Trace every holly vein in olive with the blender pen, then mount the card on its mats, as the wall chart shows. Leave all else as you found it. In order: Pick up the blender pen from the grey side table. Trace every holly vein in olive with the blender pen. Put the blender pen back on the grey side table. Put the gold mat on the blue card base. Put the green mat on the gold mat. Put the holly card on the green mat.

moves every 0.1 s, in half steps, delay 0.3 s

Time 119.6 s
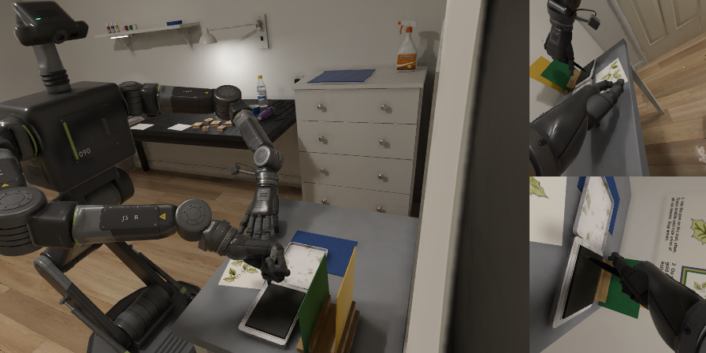C527 R496622364532565431590502544000t564596580i523546556m505544552r487542547l471544553e384571372 L484644442496599487519513597025t561407584i532375612m506359613r479372612l470449600e462569535

R453536571e492526502
R471536544
R488520517
R496508502
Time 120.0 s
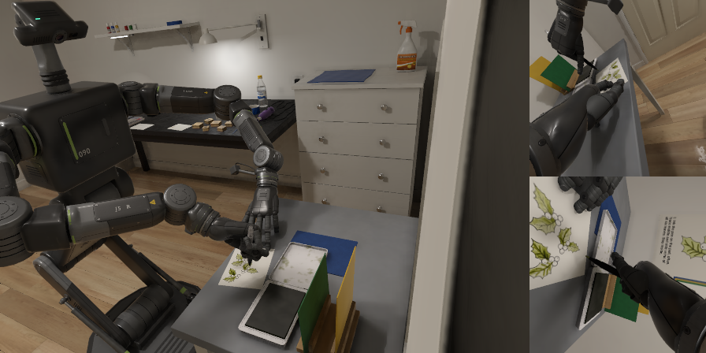C527 R484624383533565431590501544000t564596580i523546556m505544552r487542547l471544553e379573369 L484644442496599487519513597025t561407584i532374612m506359613r479372612l470449600e462569535

hold
hold
hold
R500498500
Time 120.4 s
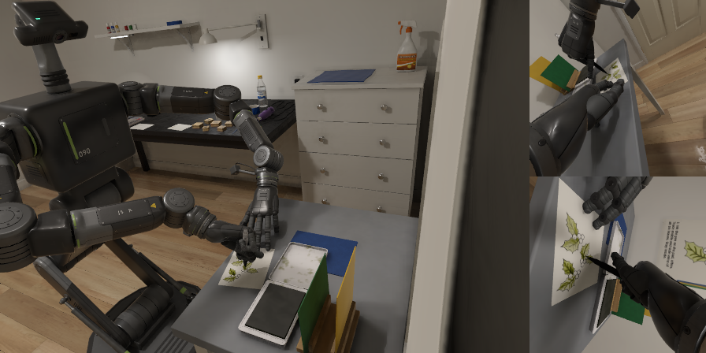C527 R481628386532565431590502544000t564596580i523546556m505544552r487542547l471544553e378577370 L484644442496599487519513597025t561407584i532374612m506359613r479372612l470449600e462569535

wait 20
R497498499
R496498497
hold
R499498498
hold
hold
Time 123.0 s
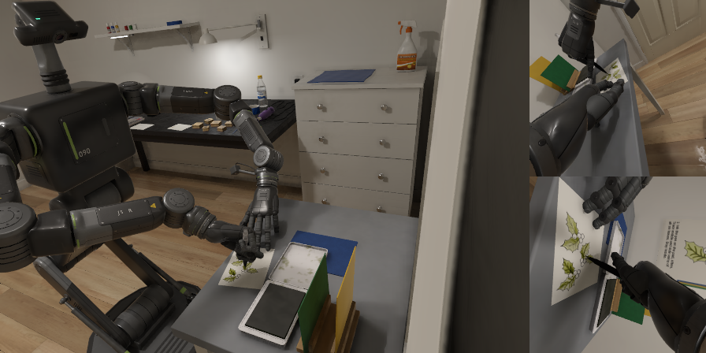C527 R481628386532565431590502544000t564596580i523546556m505544552r487542547l471544553e378577369 L484644442496599487519513597025t561407584i532374612m506359613r479372612l470449600e462569535

hold
hold
hold
hold
R498500501
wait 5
R499500498
R499502498
hold
hold
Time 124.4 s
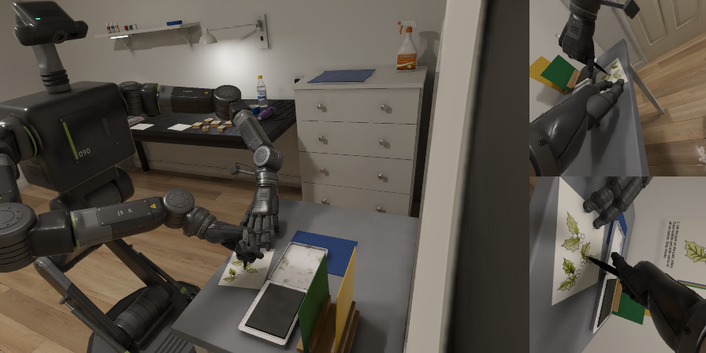C527 R481628386532565431590502544000t564596580i523546556m505544552r487542547l471544553e378577370 L484644442496599487519513597025t561407584i532374612m506359613r479372612l470449600e462569535

R498498501
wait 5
R497500499
hold
hold
R500500500
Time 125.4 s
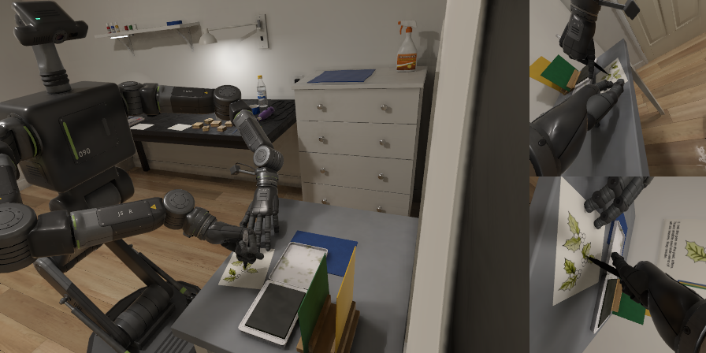C527 R481629386532565431590502544000t564596580i523546556m505544552r487542547l471544553e378577370 L484644442496599487519513597025t561407584i532374612m506359613r479372612l470449600e462569535

hold
hold
hold
hold
R498500501
